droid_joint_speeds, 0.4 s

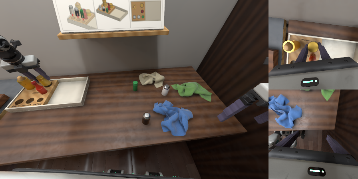R joints -2 127 -7 125 117 -63 26, 328 -388 958, 0 -1 -100, 0 -100 1, 128. L joints 87 61 -91 50 -93 72 15, 571 605 887, 24 11 -96, 42 -91 0, 45. Torso joints 338. Base. Head 3 49. Camera 148 4 1304, 66 3 -75, 5 -100 0

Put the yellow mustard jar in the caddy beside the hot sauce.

[0.00, 0.00, 0.00, 0.00, 0.00, 0.00, 0.00, 0.00, -0.02, -0.04, 0.00, -0.05, 0.00, 0.00, 0.00, 0.81, 0.000, 0.000, 0.000, 0.000, 0.00, 0.00]
